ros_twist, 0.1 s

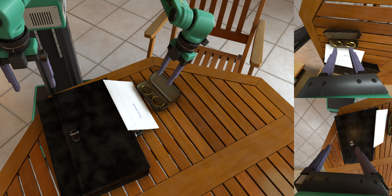R 476 69 979, 0 0 -100, 0 100 0, 80. L 369 447 832, 0 -39 -92, 87 45 -20, 39. Camera 1025 280 1556, -62 10 -78, 16 99 0

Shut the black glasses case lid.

right_twist: {linear: {x: -0.004, y: -0.001, z: 0.003}, angular: {x: 0.00, y: 0.00, z: 0.00}}
right_gripper: {position: 0.080}
left_twist: {linear: {x: -0.061, y: 0.051, z: 0.003}, angular: {x: -0.33, y: 0.41, z: 1.27}}
left_gripper: {position: 0.039}
